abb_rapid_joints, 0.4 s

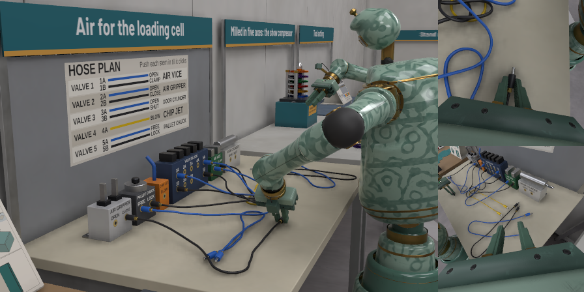R joints 128 100 -105 102 -77 87 -79, 433 -440 267, 44 63 -64, 82 -58 -1, 28. L joints 90 88 -114 120 -84 54 -92, 330 306 16, -1 -57 -82, -100 2 0, 14. Torso joints 274. Base. Camera -97 1745 532, 39 -90 -20, -92 -40 0
T_ROB_R: MoveAbsJ [128.5,100.4,-104.6,102.4,-77.4,86.7,-78.7], vmax, fine, tool0;
T_ROB_R: g_MoveTo 28.4;
T_ROB_L: MoveAbsJ [90.4,88.0,-114.3,120.2,-83.8,54.0,-92.4], vmax, fine, tool0;
T_ROB_L: g_MoveTo 14.4;
Set_torso [273.7];
Set_base [0.0,0.0,0.0];

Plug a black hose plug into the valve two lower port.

T_ROB_L: MoveAbsJ [94.1,92.2,-108.5,125.7,-87.0,59.2,-81.5], vmax, fine, tool0;
T_ROB_L: g_MoveTo 7.2;
Set_base [0.0,-0.1,0.0];
